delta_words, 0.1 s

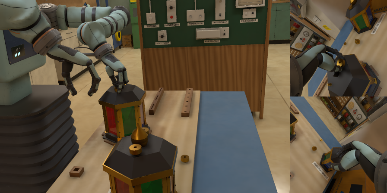R -162 203 610, 0 100 0, 100 0 -6, 28, tips 13 19 104, 18 59 105, 3 59 105. L -113 291 869, 0 100 0, -85 0 53, 4, tips -1 -28 104, 24 -51 106, 6 -38 62. Base. Camera 491, -3 35 94, 100 8 0

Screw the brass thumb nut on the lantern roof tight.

R right 0 close 1t500500500i501500500m500500500 L right 0 open 4t497503500i503497500m500500500 B500500500
